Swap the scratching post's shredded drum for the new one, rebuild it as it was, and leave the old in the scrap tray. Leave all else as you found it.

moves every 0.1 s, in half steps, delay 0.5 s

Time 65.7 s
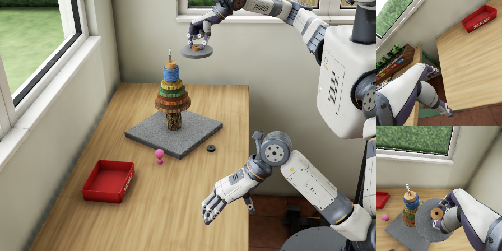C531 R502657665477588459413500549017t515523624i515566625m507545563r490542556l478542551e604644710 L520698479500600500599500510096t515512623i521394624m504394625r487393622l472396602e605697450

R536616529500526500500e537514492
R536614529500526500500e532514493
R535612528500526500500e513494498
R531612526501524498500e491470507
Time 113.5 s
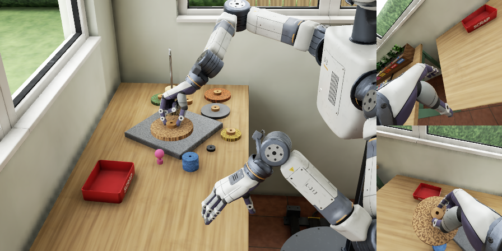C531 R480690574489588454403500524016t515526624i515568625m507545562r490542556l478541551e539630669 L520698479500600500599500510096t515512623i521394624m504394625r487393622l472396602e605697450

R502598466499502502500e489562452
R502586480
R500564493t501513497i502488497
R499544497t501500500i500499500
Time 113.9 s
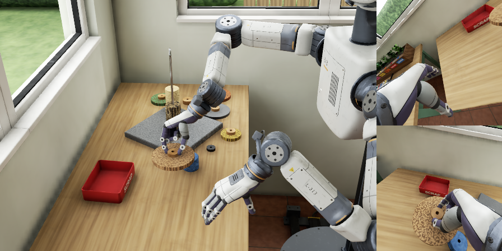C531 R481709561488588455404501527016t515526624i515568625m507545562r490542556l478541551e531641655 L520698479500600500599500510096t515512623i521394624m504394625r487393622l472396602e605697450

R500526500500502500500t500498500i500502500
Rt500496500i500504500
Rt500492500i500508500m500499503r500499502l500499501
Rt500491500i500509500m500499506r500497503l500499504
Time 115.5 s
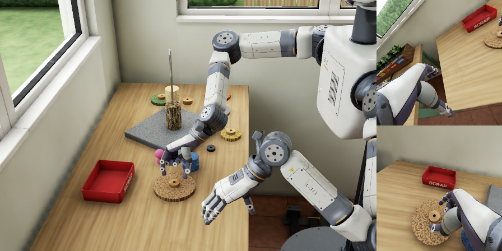C531 R482723558487588455404500528041t515509624i514586625m506544574r490540564l479539559e529653647 L520698478500600500599500510096t515512623i521394624m504394625r487393622l472396602e605697450

R528466617501496498500
R526466616501496498500
R525466618500494500500e601474588
R527466619
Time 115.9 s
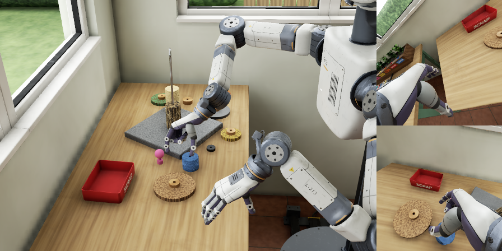C531 R486714578487588454403499526047t515505624i514589625m506544574r490540566l479539560e537645666 L520698479500600500599500510096t515512623i521394624m504394625r487393622l472396602e605697450

R528464617500496500500
R526468616501496498500
R518468618501494498500
R507472621
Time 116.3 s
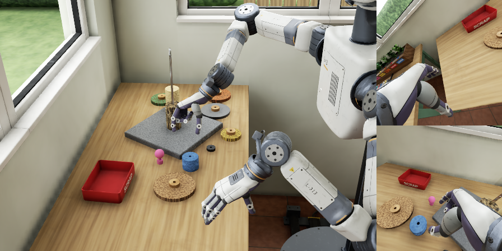C531 R491708601489588455403500523047t515504624i514589625m506544574r490540566l479539560e552640686 L520698479500600500599500510096t515512623i521394624m504394625r487393622l472396602e605697450

R494476620500494500500
R467486613500494500500
R442498598500492500500
R417516560
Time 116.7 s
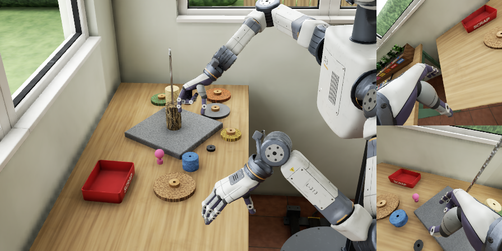C531 R496701624490588454402500520047t515504624i514589625m506544574r490540566l479539560e574638702 L520698479500600500599500510096t515512623i521394624m504394625r487393622l472396602e605697450

R411530517500494500500e420476473
R435538473
R464534451
R490534454
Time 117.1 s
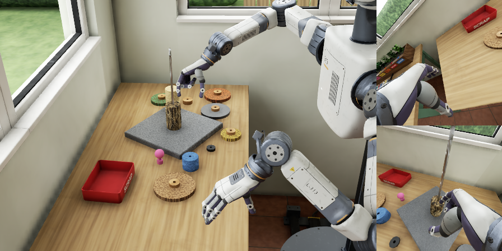C531 R493697646492588453401500517047t515504624i514589625m506544574r490540566l479539560e591641708 L520698479500600500599500510096t515512623i521394624m504394625r487393622l472396602e605697450

R499528474t500507500i500493500
R501520491t500504500i500496500
R499510497t501512500i501488500m500500498r500500499l500500498
Rt500505500i500494500m500499500r500500501l501500500
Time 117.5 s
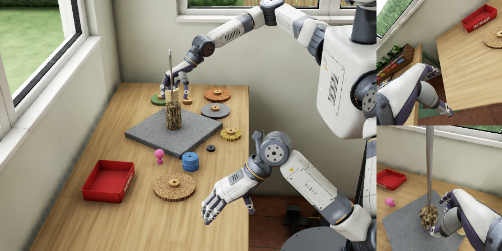C531 R479703648494588453401500513047t515504624i514589625m506544574r490540566l479539560e579638704 L520698478500600500599500510096t515512623i521394624m504394625r487393622l472396602e605697450

Rt500504500i500494500
Rt501506500i501493500r500501500
Rt501516498i502483498m500500497r500500497l500500498
Rt502526495i503474495
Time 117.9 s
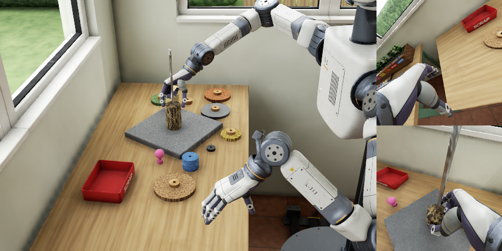C531 R478708643494588453401500513040t515509624i515584625m506544574r490540566l479539560e574638701 L520698479500600500599500510096t515512623i521394624m504394625r487393622l472396602e605697450

R501492498m500500497r500500497l500500497
R501480498t502527495i503473494m500500497r500500497l501500497
R500456500i503472494m500500497r500500497
R500428500m500500497r500500497l500500498
R500406500m500500497r500500497l500500498
R501390498
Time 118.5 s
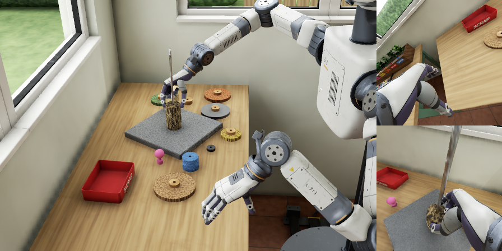C531 R478708643494588453401500513034t515513624i515580625m506543572r490540564l479539558e573638701 L520698479500600500599500510096t515512623i521394624m504394625r487393622l472396602e605697450

R500384500t503527495i503473494m500500497r500501497l500501498
R500382500
R500380500
R501382498m500501498r499501499l500501499e500468496
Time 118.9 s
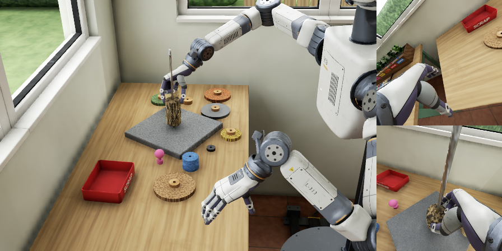C531 R478700644494588453401500514033t514513624i515579625m506543568r490540561l479539555e575637702 L520698479500600500599500510096t515512623i521394624m504394625r487393622l472396602e605697450

R499382497e497464493
R500382500
R500382500m500501499r500501499l500501499
R500382500
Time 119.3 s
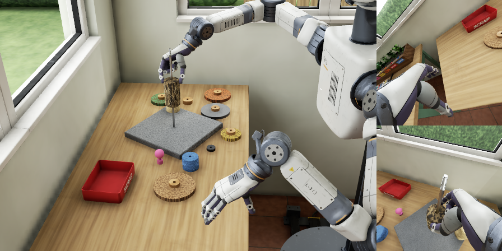C531 R478679644494588453401500514033t515513624i514579625m506543565r491541558l479540553e578634703 L520698479500600500599500510096t515512623i521394624m504394625r487393622l472396602e605697450

R501384498
R501388498
R500400500e486456480
R500420500
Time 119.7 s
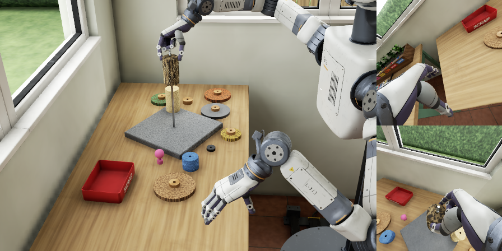C531 R478656643494588453401500514034t515513624i514579625m506544563r490541557l478541552e578628702 L520698479500600500599500510096t515512623i521394624m504394625r487393622l472396602e605697450

R500448500
hold
R499494502
hold
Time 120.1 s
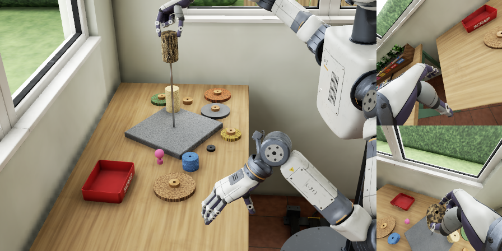C531 R478634643494588453401500513034t515513624i514579625m506545563r490542556l478542551e574621699 L520698479500600500599500510096t515512623i521394624m504394625r487393622l472396602e605697450

hold
R493496484500502500500
R483496466500504500500t501527495i504474495r500501500
R470516445502506501500
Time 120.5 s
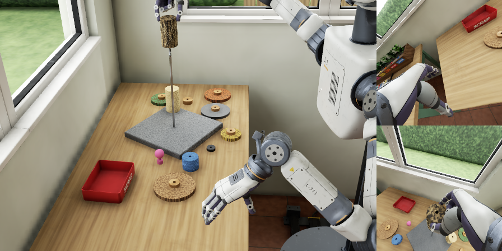C531 R478622643494588453401500513034t515513624i514579625m506545563r490542556l478542551e573616696 L520698478500600500599500510096t515512623i521394624m504394625r487393622l472396602e605697450

R461542432500508500500
R456564422500510500500
R453570418500512500500e456488464
R454574414500512500500
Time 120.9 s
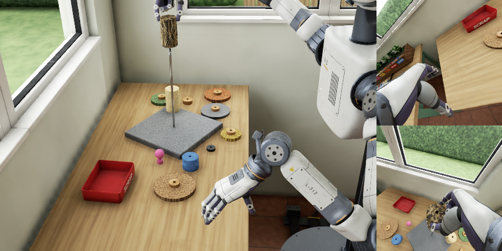C531 R478622643494588453401500514034t515513624i514579625m506545563r490542556l478542551e572616696 L520698479500600500599500510096t515512623i521394624m504394625r487393622l472396602e605697450

R454572414500512500500
R454572414499512502500
R453572416499512502500
R453572416500512500500t504527495i503473494e441498435
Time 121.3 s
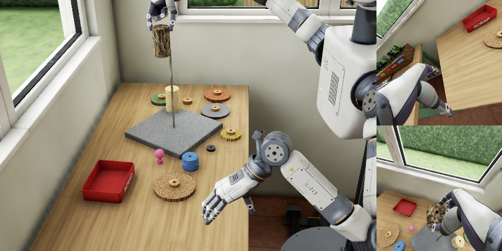C531 R471629631491588454402500519034t514513624i515579625m506545563r490543556l478542551e566614691 L520698478500600500599500510096t515512623i521394624m504394625r487393622l472396602e605697450

R454570414500512500500e441500427
R454570414500512500500e441504420
R454572414500512500500
R453572416502512501500
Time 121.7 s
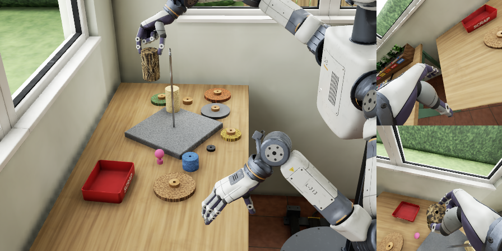C531 R461643614488588455404500527034t514513624i515579625m506545563r490543556l478542551e555612682 L520698478500600500599500510096t515512623i521394624m504394625r487393622l472396602e605697450

R454572414501510503500
R454570414499510502500
R454572414499512502500e456538394
R453572416500512500500e462544389
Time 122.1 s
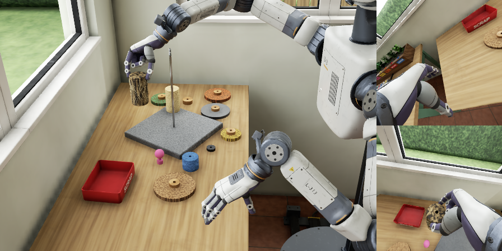C531 R453655599485588456406501533034t515513624i516579626m506545563r490543556l478542551e544612668 L520698479500600500599500510096t515512623i521394624m504394625r487393622l472396602e605697450

R456572418500512500500e468550385
R461572428500510500500
R468572444501510503500
R478560466
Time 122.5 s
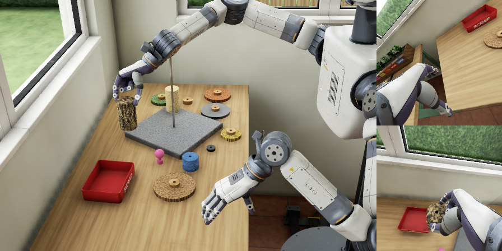C531 R443671580481588457409500541034t515513624i516579626m506545563r490543556l478542551e533618650 L520698479500600500599500510096t515512623i521394624m504394625r487393622l472396602e605697450

R489544484
R498522496
R500506500500500500500
hold
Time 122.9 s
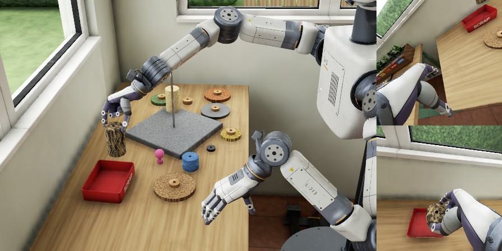C531 R435684566479588458412501547034t515513624i516579626m506545563r490543556l478542551e527628628 L520698478500600500599500510096t515512623i521394624m504394625r487393622l472396602e605697450

hold
Rt504527495i502473494
hold
hold
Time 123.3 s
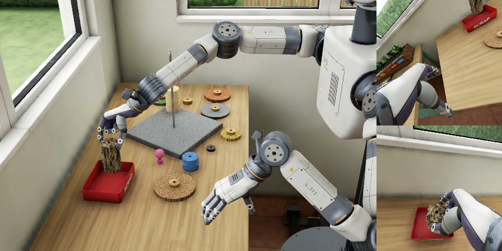C531 R432695559476588459413500550034t515513624i516579626m506545563r490543556l478542551e526636620 L520698479500600500599500510096t515512623i521394624m504394625r487393622l472396602e605697450

R499514502
R497532501
R497554501
R498562499e501534487
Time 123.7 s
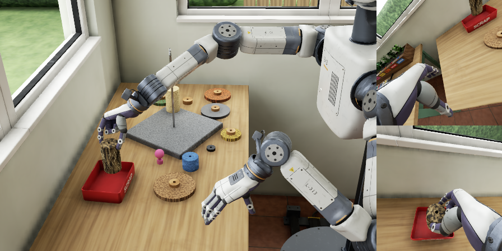C531 R432695559477588459413500550034t515513624i516579625m506545563r490543556l478542551e526636620 L520698478500600500599500510096t515512623i521394624m504394625r487393622l472396602e605697450

R500560500e501532487
R500548500t501521497i502480497e501526487
R500536500t500507499i500493499
R500524500t500499500i500501500
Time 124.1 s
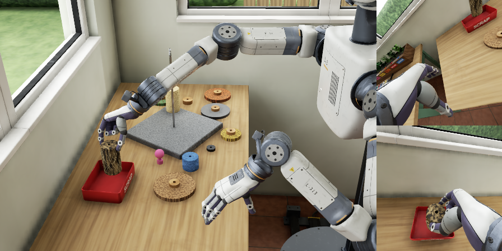C531 R431698560477588459413500550034t517513624i515579625m506545563r490543556l478542551e526638620 L520698479500600500599500510096t515512623i521394624m504394625r487393622l472396602e605697450

R500510500t500497500i500503500
Rt500495500i500505500
Rt499492500i500509500m500499505r500500503l501498502
Ri500507500m500499506r500499504l500499503
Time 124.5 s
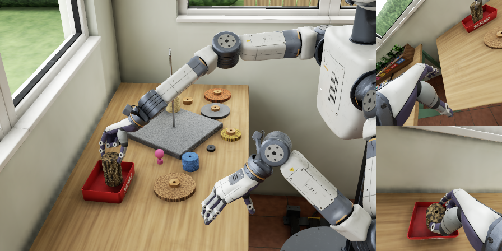C531 R431709560477588459413500550034t517513624i515579625m506545563r490543556l478542551e526644617 L520698478500600500599500510096t515512623i521394624m504394625r487393622l472396602e605697450

Rt499497500m500500506r500498507l501498505
R500492500m500500506l500499503
R500474500i500499500m500500505r500500503l501498503
R499448509t500501500m500499504r500500502l500499503
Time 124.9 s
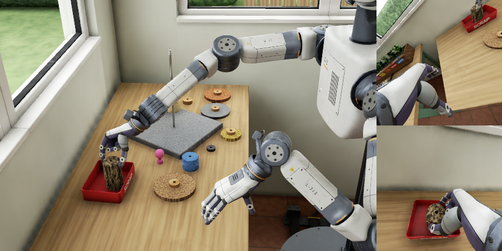C531 R431713559477588459413500550039t516509624i515583625m506545563r490543556l478542551e527646616 L520698478500600500599500510096t515512623i521394624m504394625r487393622l472396602e605697450

R501426526500498500500r500500502
R501420552500496500500m500500501e502438567
R503424581500494500500r500500502l500500502e506438587
R503432600500492500500r500499501e511444598
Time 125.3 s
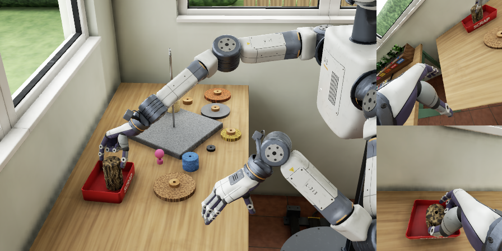C531 R431712559477588459413500550048t515504624i515589625m506544570r490541562l479540556e526646616 L520698479500600500599500510096t515512623i521394624m504394625r487393622l472396602e605697450

R504436607498492499500
R503436604498492499500
R503436604501492498500
R503438604501492498500
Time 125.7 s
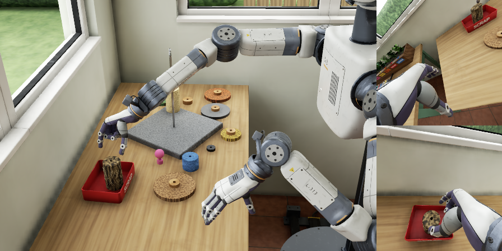C531 R431700564477588459413500549046t515504624i515588625m506543574r490541565l478539558e526638624 L520698478500600500599500510096t515512623i521394624m504394625r487393622l472396602e605697450

R505440605500492500500e533476578
R508444607500492500500
R513448610500492500500
R521458613500492500500
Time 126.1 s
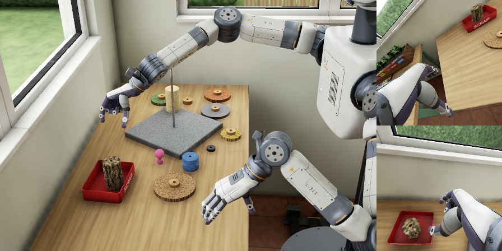C531 R431687584479588458410500545046t515505624i515588625m506544574r490540566l478539560e529629643 L520698479500600500599500510096t515512623i521394624m504394625r487393622l472396602e605697450

R532472615500492500500e548502583
R540486612500492500500e554504581
R548498610500492500500e561510581
R554512605500490500500e563520577
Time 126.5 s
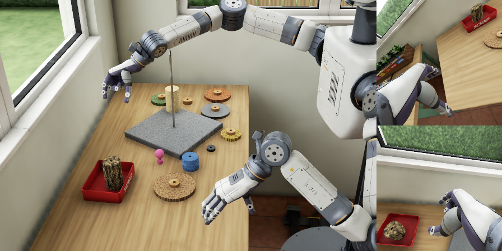C531 R432675604481588457408500540046t515505624i515588625m506544574r490540566l478539560e535624658 L520698479500600500599500510096t515512623i521394624m504394625r487393622l472396602e605697450

R562524600498490499500e571522575
R566534593498492499500e570530570
R571544591501492498500e575534566
R571548587500492500500e573534558
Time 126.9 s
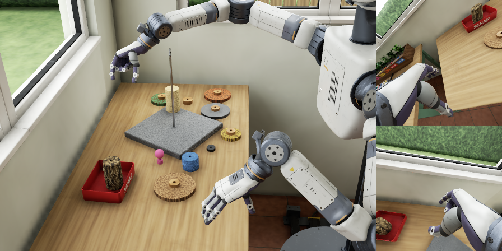C531 R438669626483588456406500535046t515505624i515588625m506544574r490540566l478539560e544624675 L520698479500600500599500510096t515512623i521394624m504394625r487393622l472396602e605697450

R573550585500492500500
R572550583500494500500
R572550583500494500500
R569552579500492500500
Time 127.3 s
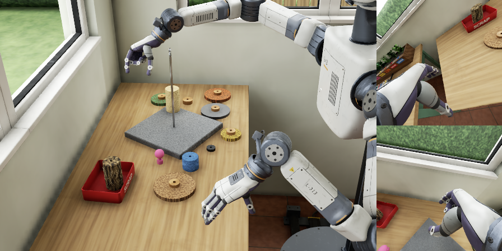C531 R447672644486588455404500530046t515505624i515588625m506544574r490540566l478539560e558629690 L520698479500600500599500510096t515512623i521394624m504394625r487393622l472396602e605697450

R560554571498492499500
R544552552
R524546530501498498500
R512532512
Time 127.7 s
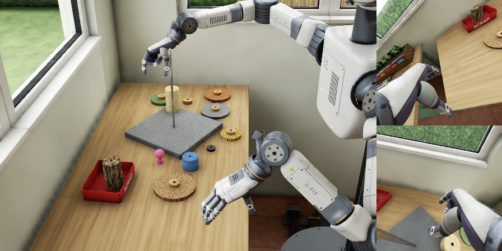C531 R463682663488588455403499524046t515505624i515588625m506544574r490540566l478539560e573635701 L520698479500600500599500510096t515512623i521394624m504394625r487393622l472396602e605697450

R502516504
hold
R500500500
hold
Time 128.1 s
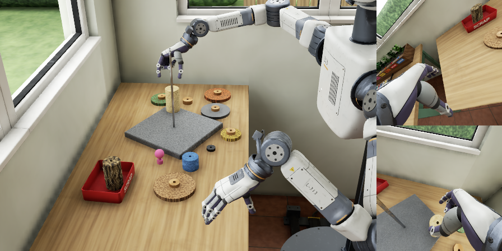C531 R475693677490588454402500520046t515505624i515588625m506544574r490540566l478539560e585640706 L520698479500600500599500510096t515512623i521394624m504394625r487393622l472396602e605697450

hold
hold
R498522499
R498544496
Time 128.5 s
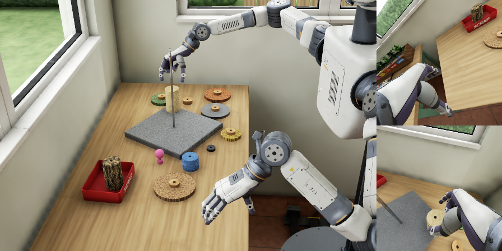C531 R476697679491588454402500520046t515505624i515588625m506544574r490540566l478539560e585641706 L520698478500600500599500510096t515512623i521394624m504394625r487393622l472396602e605697450

R499556497
R498550499t500505500i500495500
R500532500t500512500i500488500
R500516500
Rt500503500i500497500l501500499
Rt500509499i501491499m500500498r500501498l501501498
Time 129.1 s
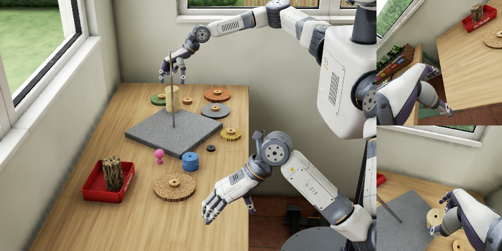C531 R476700678491588454402500520046t515505624i515588625m506544574r490540566l478539560e585642706 L520698478500600500599500510096t515512623i521394624m504394625r487393622l472396602e605697450

R500502500t501519497i502481497m500500497r500500497l501500497
Rt502525495i503476495m500500497
Rt501524496m500500497r500500497l500500497
R500494500t502527495i503473494m500500497r500500497
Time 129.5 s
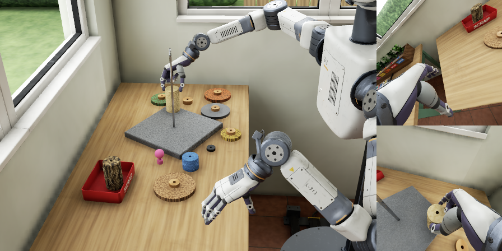C531 R476707678491588454402500520035t515512625i515580626m506544574r490540566l478539560e583643705 L520698479500600500599500510096t515512623i521394624m504394625r487393622l472396602e605697450

R500484500t501526495m500500497l501501498
R500466500m500500497r500500497l501501498
R499444497
R500420493t503527494m500500497r500500497l500500498
R500402484500498500500e511482502
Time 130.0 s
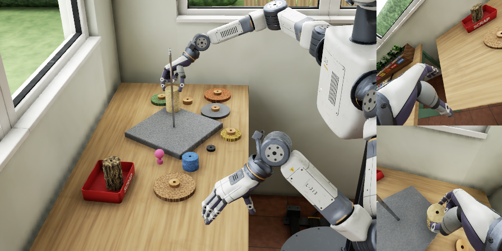C531 R476708678491588454402500520032t516514624i516579625m506544571r490540563l479539557e583643705 L520698479500600500599500510096t515512623i521394624m504394625r487393622l472396602e605697450

R502392478m500500497r499501498l500500498e509482501
R501388471500498500500e503480499
R502388466500498500500e497482498
R500386465500496500500t503525495i502474495m500501499r500501499l500501499e489480496
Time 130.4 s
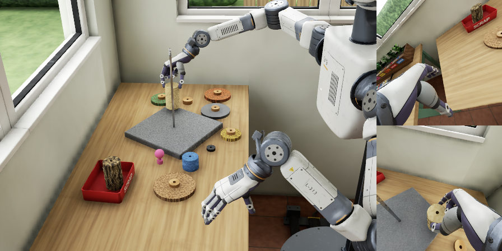C531 R476702678491588454402500520032t514514624i516579625m506544567r491540559l479540554e584642706 L520698479500600500599500510096t515512623i521394624m504394625r487393622l472396602e605697450

R502388466e485476494
R502388466t503524495i502476495r500502499
R503388464500498500500t502523496l500501500
R501390463498496499500t502522496i502477496
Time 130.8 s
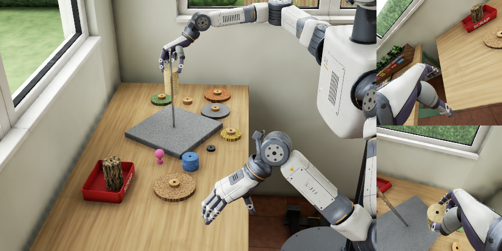C531 R476683674491589454402500519032t515514624i516579625m506544564r490541557l479540552e586639706 L520698479500600500599500510096t515512623i521394624m504394625r487393622l472396602e605697450

R501390463i502478496
R502392462t502521496
R501390459500498500500e471452478
R502392454
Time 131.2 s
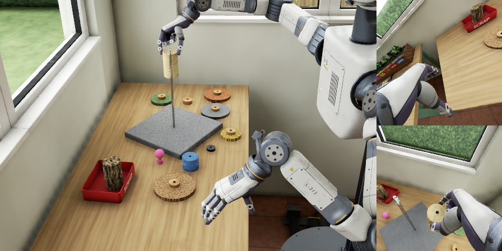C531 R476661668492589454402500517033t516514624i515579625m506545563r490542556l478541551e584635705 L520698479500600500599500510096t515512623i521394624m504394625r487393622l472396602e605697450

R502410445500496500500t501522496i502477495
R503442437t501523496i503476495
R502476438
R503500453
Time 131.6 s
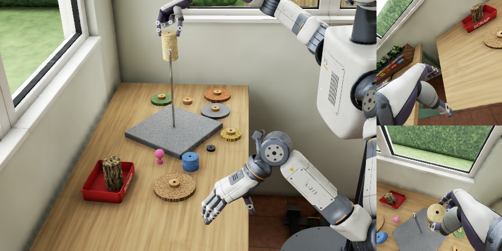C531 R477640661493588454401500516033t516514624i515579625m506545563r490543556l478542551e578629702 L520698479500600500599500510096t515512623i521394624m504394625r487393622l472396602e605697450

R501506471t501524496
R501504487t501525495i502475495
hold
hold
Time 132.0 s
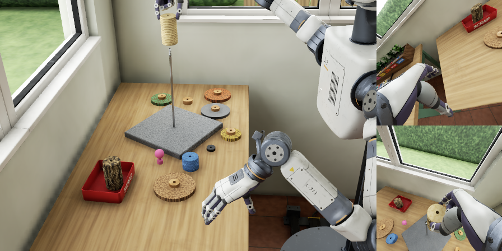C531 R478622650494588453401500514033t516514624i514579625m506545563r490543556l478542551e573620697 L520698478500600500599500510096t515512623i521394624m504394625r487393622l472396602e605697450

hold
hold
R500504500
R498510499t502524496i503476496
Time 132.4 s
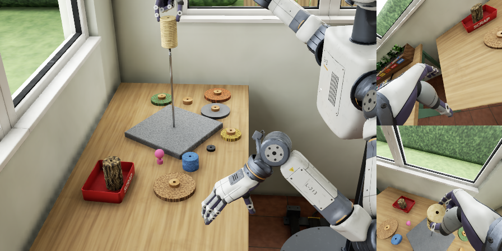C531 R478623643494588454401500514033t515514624i515579625m506545563r490543556l478542551e571619696 L520698479500600500599500510096t515512623i521394624m504394625r487393622l472396602e605697450

R498510499
R500508500
R502508501
R502510501t502522496i502478495
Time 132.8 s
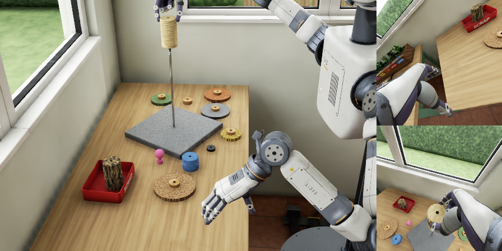C531 R478623643494588453401500514033t515514624i514579625m506545563r490543556l478542551e571619696 L520698479500600500599500510096t515512623i521394624m504394625r487393622l472396602e605697450

R500508500i502479496
Rt502521497
hold
Rt502522496i503478496
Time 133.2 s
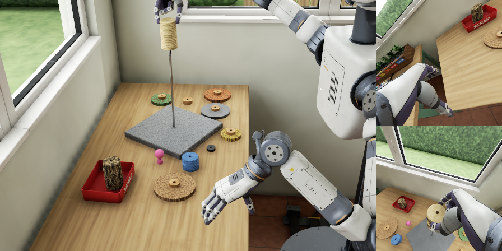C531 R478625643494588453401500514033t515514624i515579626m506545563r490543556l478542551e571620697 L520698479500600500599500510096t515512623i521394624m504394625r487393622l472396602e605697450

hold
R502508501
R502524501t502525495i502476495
R502544501t502526495i502475494e514514511
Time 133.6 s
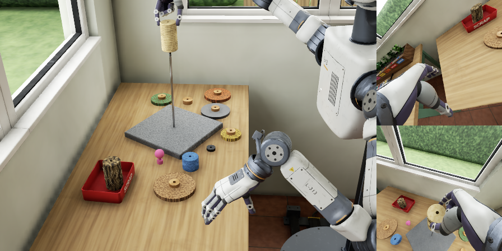C531 R478626643494588453401500514033t515514624i515579625m506545563r490543556l478542551e571621697 L520698479500600500599500510096t515512623i521394624m504394625r487393622l472396602e605697450

R502560501t502527495i502474494e513520513
R502574501e519526516
R500596500t502526495i503476495e519530516
R499602502500500500500t502524495i503477495
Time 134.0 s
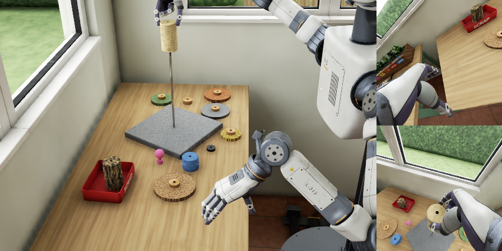C531 R478627643494588453401500514033t515514624i516579626m506545563r490543556l478542551e572621697 L520698479500600500599500510096t515512623i521394624m504394625r487393622l472396602e605697450

R500602500t502523496i502478496
R502602501
R500602500
R500600500t502522496i503479496
